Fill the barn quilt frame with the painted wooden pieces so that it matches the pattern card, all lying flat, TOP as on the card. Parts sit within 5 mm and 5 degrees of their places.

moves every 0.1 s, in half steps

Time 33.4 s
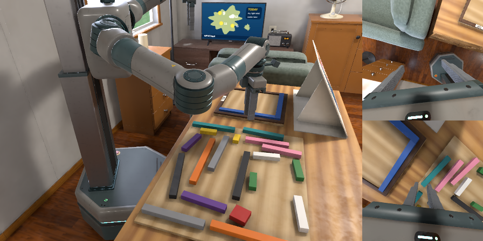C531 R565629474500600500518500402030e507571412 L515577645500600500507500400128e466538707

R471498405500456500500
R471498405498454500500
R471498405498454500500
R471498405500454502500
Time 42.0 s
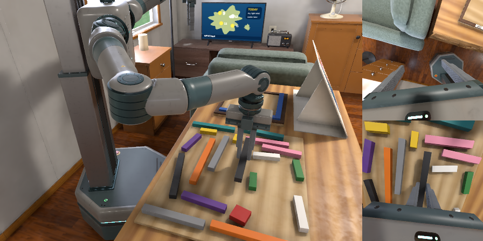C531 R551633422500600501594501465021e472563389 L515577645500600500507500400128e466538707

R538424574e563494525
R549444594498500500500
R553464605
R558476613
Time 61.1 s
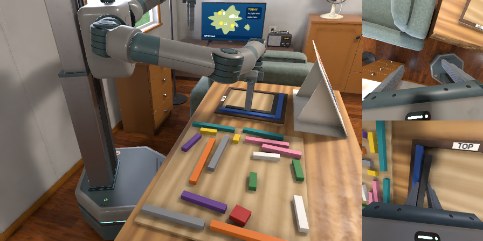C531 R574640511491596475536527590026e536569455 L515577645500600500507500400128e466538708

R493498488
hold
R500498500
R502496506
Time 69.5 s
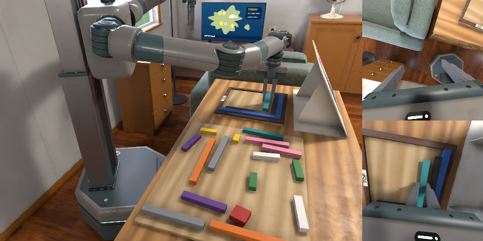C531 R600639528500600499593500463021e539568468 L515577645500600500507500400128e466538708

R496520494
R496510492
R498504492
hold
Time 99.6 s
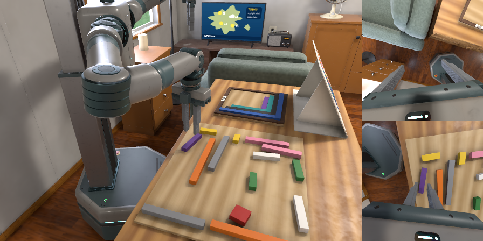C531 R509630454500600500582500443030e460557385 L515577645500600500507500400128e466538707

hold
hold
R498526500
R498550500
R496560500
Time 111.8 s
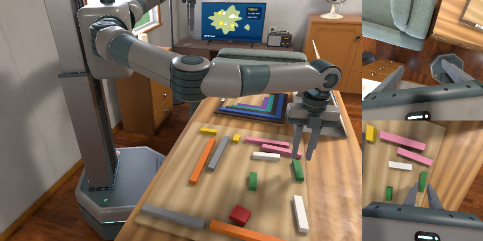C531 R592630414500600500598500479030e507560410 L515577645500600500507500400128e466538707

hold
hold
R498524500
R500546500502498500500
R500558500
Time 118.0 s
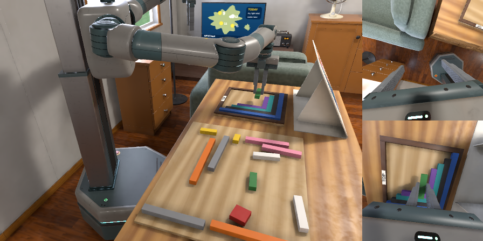C531 R590630532500600500593500463021e539564464 L515577645500600500507500400128e465538708

R498562498
R496542496
R498522494
R496512492
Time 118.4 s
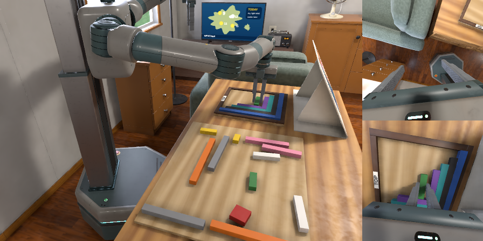C531 R589641532500600500593500463021e538569464 L515577645500600500507500400128e465538708

R496504492
R496500494
R498500494
hold
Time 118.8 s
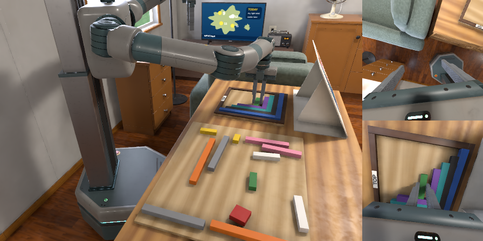C531 R589642531500600500593500463021e538569463 L515577645500600500507500400128e465538708

hold
R498500496500500500515
R498500496500500500505
hold
hold
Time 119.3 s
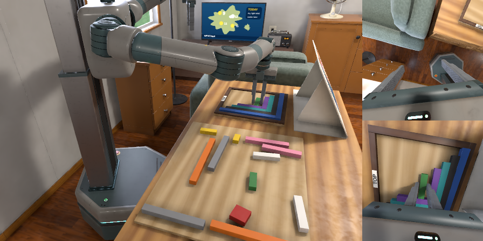C531 R589642531500600500593500463026e538569463 L515577645500600500507500400128e466538708

R498494500495500490500
R498488498491500476500
R498486496486500467500
R498488494484500461500
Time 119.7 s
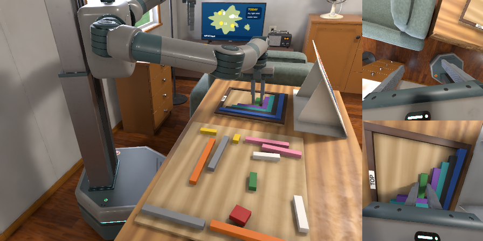C531 R589641530510599495592489463026e538568461 L515577645500600500507500400128e465538708

R504492494486500467500
R513494489
R519496487
R517498487
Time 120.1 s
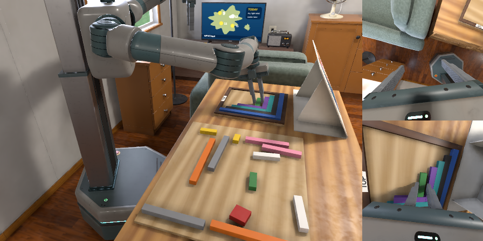C531 R590640530525596490589473464026e537566460 L515577645500600500507500400128e465538708

R512498491
hold
R500498500
R494498502
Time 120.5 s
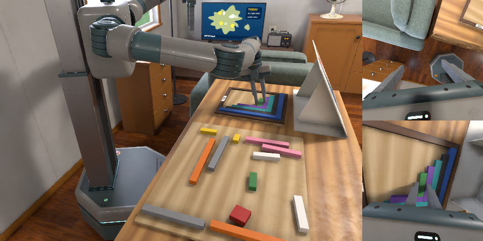C531 R593640528525596490589473464026e537566460 L515577645500600500507500400128e466538708

R490488503502500502500
R492468500504500506500
R489452479505500510500
R477446443505498514500
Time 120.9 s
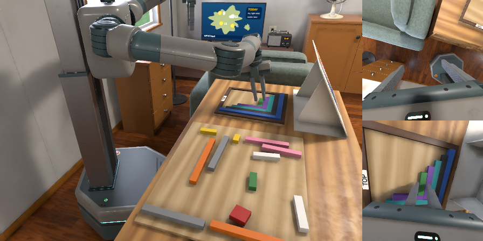C531 R592636528522597491590476464026e537564459 L515577645500600500507500400128e465538708

R465452408505498514504
R460462386505498514500
R458474376507498516500
R458486376507496516500e447488397
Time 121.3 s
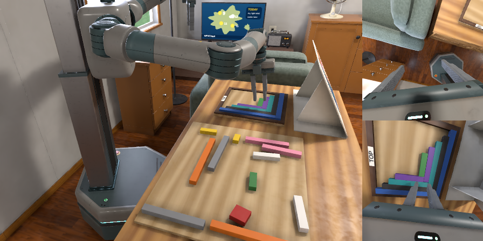C531 R587630513516599494592483465030e531561442 L515577645500600500507500400128e465538708

R457492374505496516500
R458494376505498514500
R457496374505498516500
R457498374505498516500
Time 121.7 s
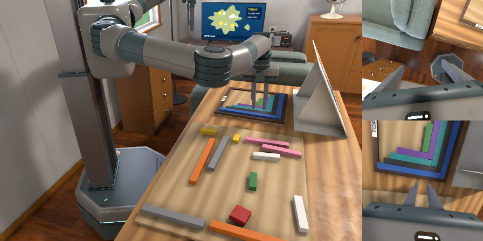C531 R579628489506600498594494466030e521559425 L515577645500600500507500400128e465538708

R457500374505496512500
R457500374
R459500374500498504500
R461498374500498502500
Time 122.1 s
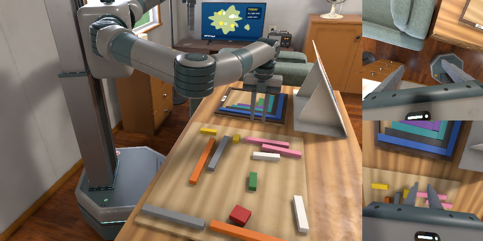C531 R572628467501600500595499468030e508559410 L515577645500600500507500400128e465538708

R461498374
R461498374500496500500
R461498374
R461498374e428488454
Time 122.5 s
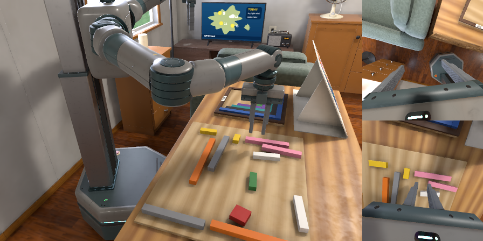C531 R566628445500600501595500470030e493559399 L515577645500600500507500400128e465538708

R461498374498498500500
R461500374498498500500
R462500376498496500500
R462504382
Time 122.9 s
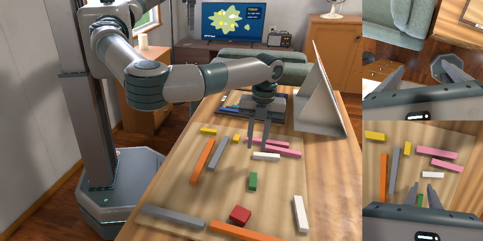C531 R560629423500600500596500471030e480557392 L515577645500600500507500400128e466538708

R466504392
R471506405500498500500
R476504427
R483504449498498500500
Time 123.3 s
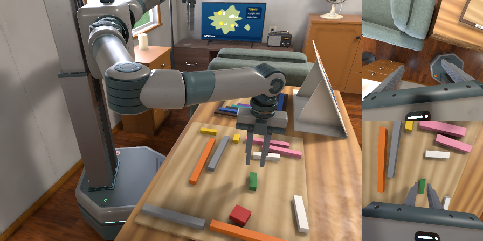C531 R555630406500600501596500473030e471557388 L515577645500600500507500400128e466538707

R488502469498498500500
hold
hold
hold
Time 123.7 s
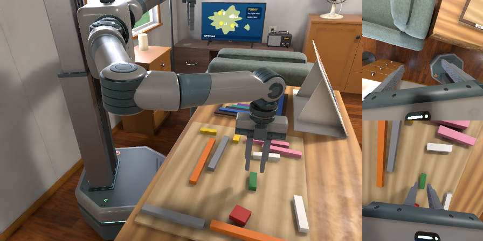C531 R554630402500600500596500473030e470557387 L515577645500600500507500400128e466538707

hold
hold
R498496502
R498496504
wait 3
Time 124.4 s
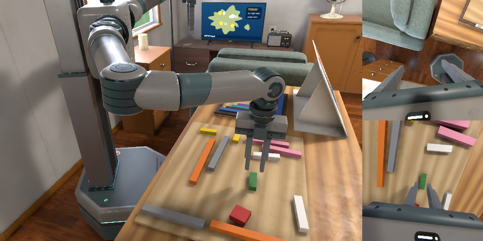C531 R554630402500600500596500473030e470557387 L515577645500600500507500400128e466538707

R500524502
R500548502
R500558502
R500548502
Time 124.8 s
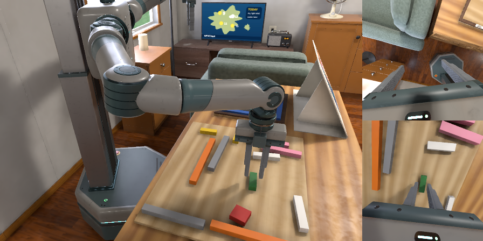C531 R554637402500600500596500473030e471558388 L515577645500600500507500400128e466538707

R500534502
R498526500
hold
R498506500
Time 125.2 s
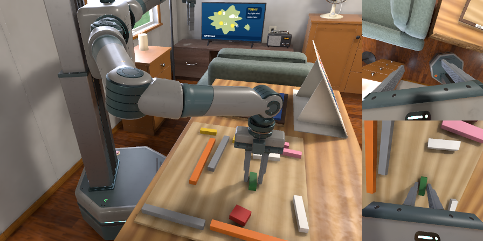C531 R554642402500600500596500473030e471560388 L515577645500600500507500400128e466538707

hold
R498498500500500500488
hold
hold
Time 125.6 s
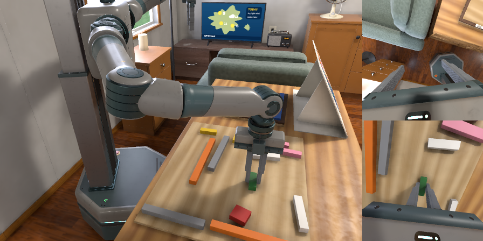C531 R554643402500600500596500473021e471560388 L515577645500600500507500400128e466538707

hold
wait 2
R500460502
R500424506500502500500
R505400526500514500500
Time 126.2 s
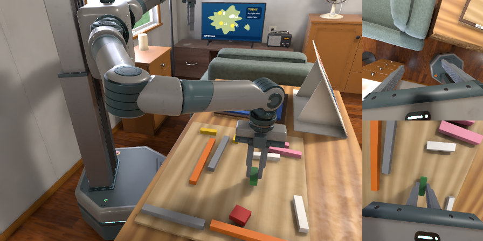C531 R554637402500600500596500473021e471558388 L515577645500600500507500400128e466538707

R509404552500528500500e516476503
R514424581500538500500
R519444603500544500500
R522464619500544500500
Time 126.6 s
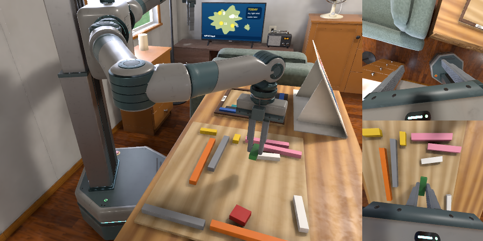C531 R557623417500600500588500452021e475555389 L515577645500600500507500400128e466538707

R525478627500544500500
R525488629502544500500
R525494631502546500500
R525496631502546500500
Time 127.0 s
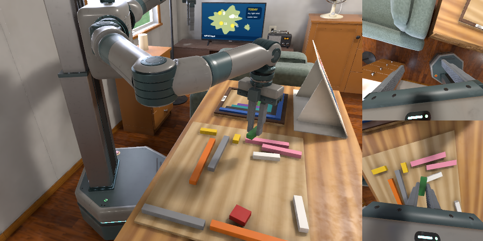C531 R561621439500600500571500430021e486556395 L515577645500600500507500400128e466538707

R525498631500546500500e583500550
R525498631500546500500e587498558
R525498631500544500500e585500562
R525498631502544500500e586504568
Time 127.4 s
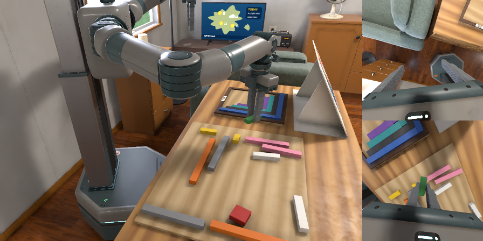C531 R565621459500600499553500415021e500556404 L515577645500600500507500400128e466538707

R525498631502544498500e582504570
R525498631502546498500
R525498631500546498500
R527496631500546500500
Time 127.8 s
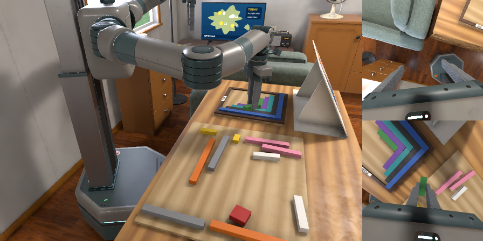C531 R570621485500600499524499403021e514556417 L515577645500600500507500400128e466538707

R525498631500544500500
R525500631502544500500
R525500629502544498500
R524502625500546498500
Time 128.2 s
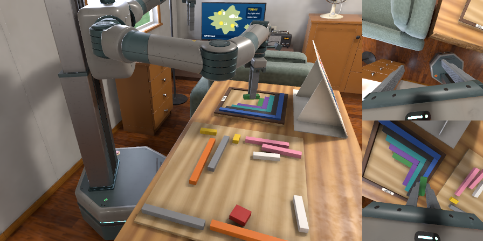C531 R574621505500600500501500400021e527557434 L515577645500600500507500400128e466538707

R522504617500546498500e553498601
R519506603500546500500 Le500494500
R517506587502544498500
R511504564502534498500
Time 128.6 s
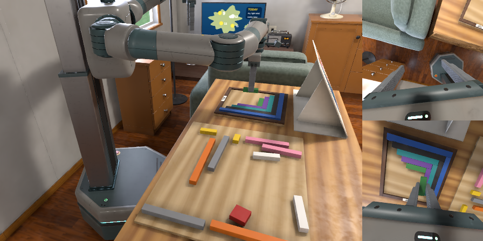C531 R578622524500600499473499404021e535557450 L515577645500600500507500400128e465537707

R506504542502524498500
R503500522500514500500
hold
hold
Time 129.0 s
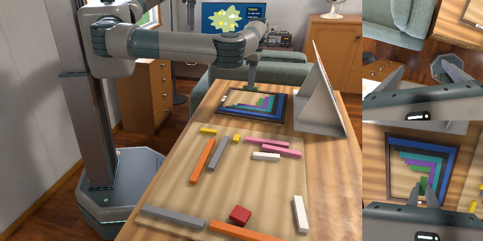C531 R579623530500600499462499407021e537557456 L515577645500600500507500400128e465537708

R498498498502500498500
hold
hold
hold
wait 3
